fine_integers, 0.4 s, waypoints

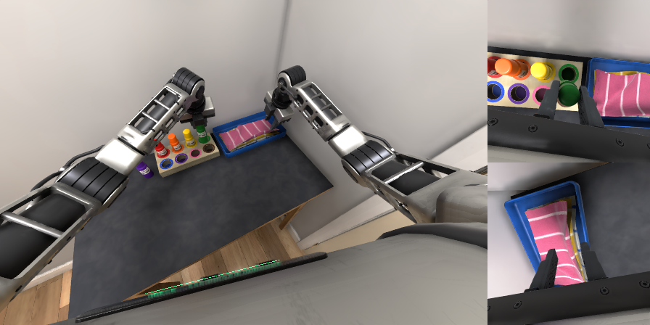R 580 -223 875, 28 7 -96, -93 -24 -29, 36. L 594 50 904, 38 6 -92, 14 -99 -1, 28. Base. Head -12 55. Camera 111 -15 1314, 56 -12 -82, -21 -98 0
58030,-22316,87475,-22918,17771,-2714,3633,59423,5022,90351,-30357,-2107,-6142,2839,0,0,0,-2079,9600

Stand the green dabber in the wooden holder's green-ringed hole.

58026,-22316,87469,-22917,17768,-2704,3633,62440,5154,88377,-30380,-2115,-6208,2347,4,0,-2,-2094,9596
